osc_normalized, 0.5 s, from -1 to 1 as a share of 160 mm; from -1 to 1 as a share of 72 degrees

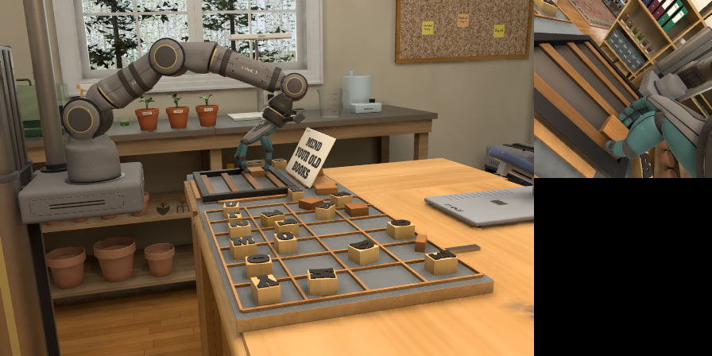R 456 -164 42, 1 1 -100, -100 3 0, 37, tips 13 15 104, 18 64 105, 3 65 105. Base. Camera 222 -1319 297, 21 95 -23, 97 -23 -4

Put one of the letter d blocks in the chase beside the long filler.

[-0.003, 0.005, 0.201, 0.000, 0.000, 0.000, 0.06, 0.000, 0.000, 0.000, 0.000, -0.012, -0.007, 0.000, 0.000, 0.000, 0.000, 0.000, 0.000]
